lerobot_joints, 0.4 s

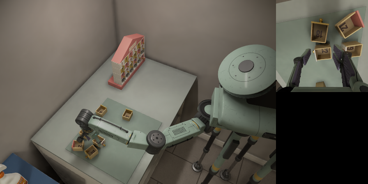R joints -51 101 82 54 -98 -105 108, 822 240 91, -3 -5 -100, 91 -41 0, 64. Torso joints 556. Base. Camera 406 774 1255, 18 -62 -76, -97 -26 -1
{"j1.pos": -50.5, "j2.pos": 101.4, "j3.pos": 81.6, "j4.pos": 54.3, "j5.pos": -97.8, "j6.pos": -104.6, "j7.pos": 108.0, "grip.pos": 53, "t1.pos": 555.5, "forward.pos": 0.0, "left.pos": 0.0, "turn_left.pos": 0.0}

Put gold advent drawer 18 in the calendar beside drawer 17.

{"j1.pos": -49.0, "j2.pos": 101.7, "j3.pos": 83.1, "j4.pos": 46.1, "j5.pos": -93.6, "j6.pos": -102.9, "j7.pos": 122.9, "grip.pos": 53, "t1.pos": 555.5, "forward.pos": -0.1, "left.pos": 0.1, "turn_left.pos": 0.0}
